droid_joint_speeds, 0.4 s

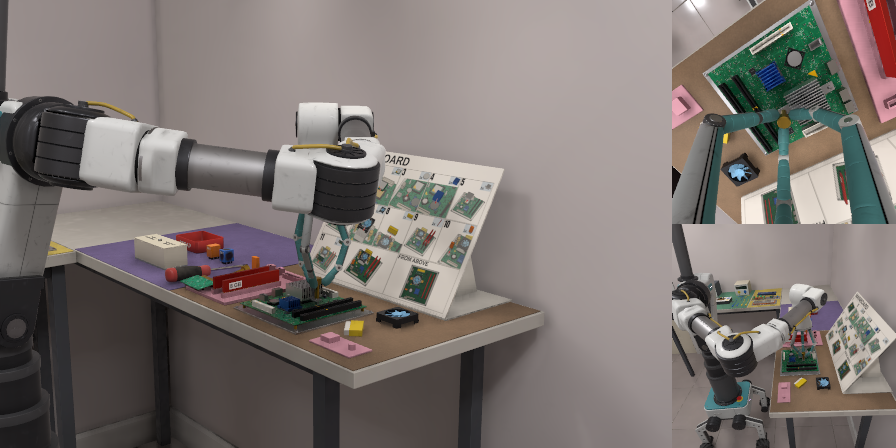R joints 84 52 -73 102 -96 99 -159, 523 -205 61, 0 0 -100, 89 45 0, 16, tips 0 -14 199, 12 7 199, -13 7 200. Torso joints 266. Base. Camera -540 -1380 510, 67 71 -21, 73 -69 0

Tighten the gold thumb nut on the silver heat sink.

[-0.05, -0.01, 0.06, 0.01, -0.03, 0.03, 2.05, 1.00, 0.000, 0.034, -0.012, -0.043, -0.024, -0.017, 0.046, -0.027, -0.019, 0.003, 0.000, 0.000, 0.000]
